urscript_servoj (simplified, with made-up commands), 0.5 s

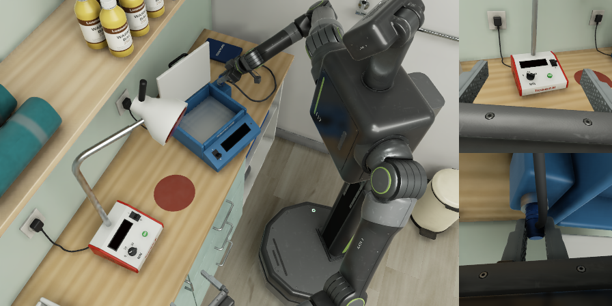R joints -37 59 104 10 -34 68, 301 -603 126, 56 -37 -75, 55 84 0, 19. L joints 20 28 66 -66 63 -93, 624 260 252, 54 -84 -7, -84 -54 -5, 110. Torso joints 890. Camera 602 582 1425, -15 -52 -84, -96 27 0
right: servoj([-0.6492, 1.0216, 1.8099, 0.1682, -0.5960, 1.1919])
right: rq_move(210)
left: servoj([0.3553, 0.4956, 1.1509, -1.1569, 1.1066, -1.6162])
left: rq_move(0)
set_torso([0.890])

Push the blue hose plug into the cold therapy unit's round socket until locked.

right: servoj([-0.6298, 0.9892, 1.7816, 0.1784, -0.5878, 1.1491])
right: rq_move(254)
left: servoj([0.3568, 0.4946, 1.1498, -1.1587, 1.1064, -1.6156])
